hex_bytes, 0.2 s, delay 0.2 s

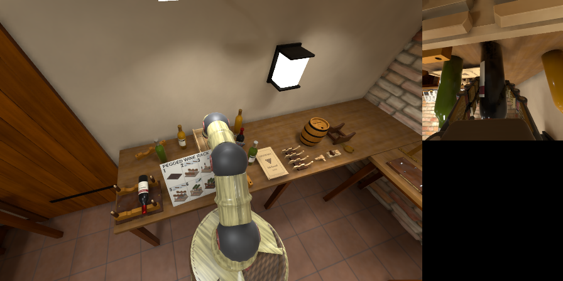R 218 941 793, 85 50 14, -17 0 99, 57. Base. Camera 1867, 0 76 65, 100 0 0

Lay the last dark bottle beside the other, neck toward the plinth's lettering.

6BA7DE6F07FB81B830A2A800800800
